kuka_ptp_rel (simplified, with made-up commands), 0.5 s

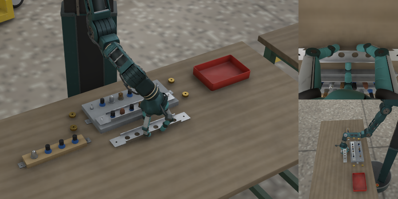R joints -24 18 72 37 -74 111, 449 230 18, -1 0 -100, -5 -100 0, 54, tips 0 -34 151, 29 17 151, -34 20 152. Torso joints 813. Base. Camera 1784 60 1229, -77 9 -63, 8 100 4

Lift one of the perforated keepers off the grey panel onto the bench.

PTP_REL {A1 0.02, A2 0.00, A3 -0.20, A4 0.05, A5 0.14, A6 -0.14}
GRIP(86.3)
SET_thumb({thumb_x 0.0, thumb_y -22.5, thumb_z 2.4})
SET_index({index_x 23.3, index_y 12.8, index_z 3.2})
SET_middle({middle_x -24.0, middle_y 13.6, middle_z 3.5})
